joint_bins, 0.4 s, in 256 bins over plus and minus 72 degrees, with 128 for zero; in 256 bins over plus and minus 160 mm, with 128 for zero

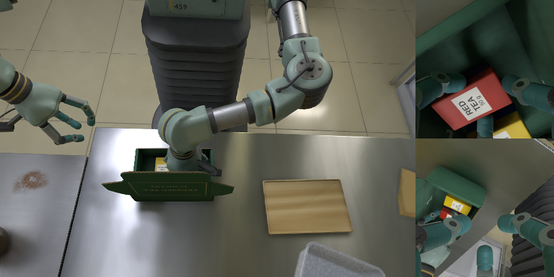R joints 96 59 -84 100 -97 100 12, 480 -254 197, 0 43 -90, -100 0 0, 32, tips 0 -24 147, 21 12 147, -21 12 147. L joints 89 10 -98 84 -124 97 48, 531 -6 40, 7 1 -100, 100 6 7, 43, tips 0 28 146, 26 -15 146, -27 -15 146. Torso joints 358. Base. Camera 791 48 789, -45 0 -89, -4 100 2

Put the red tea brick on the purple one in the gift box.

129 103 126 88 131 134 107 58 128 128 128 128 128 128 128 128 128 130 128 128 129 129 129 128 92 128 135 129 137 124 130 119 124 130 128 128 128 128
